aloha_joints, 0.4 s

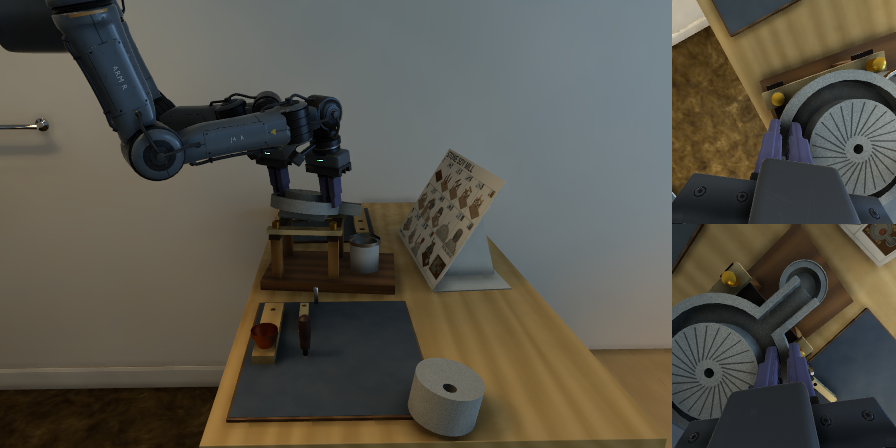R joints 11 -6 -10 90 -9 -93 -14, 512 -110 210, 14 9 -99, 55 -84 0, 13. L joints 17 5 -55 94 38 -101 50, 426 21 211, 14 10 -98, 56 -83 0, 11. Torso joints 674. Base. Camera 123 -1152 528, 34 88 -32, 93 -36 -1
[0.302, 0.094, -0.953, 1.633, 0.657, -1.770, 0.867, 0.11, 0.191, -0.106, -0.171, 1.571, -0.162, -1.626, -0.237, 0.13, 0.674, 0.000, 0.000, 0.000]

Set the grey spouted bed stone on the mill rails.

[0.361, 0.139, -1.069, 1.641, 0.667, -1.759, 0.958, 0.00, 0.148, -0.126, -0.127, 1.622, -0.178, -1.558, -0.268, 0.00, 0.675, 0.000, 0.000, 0.000]
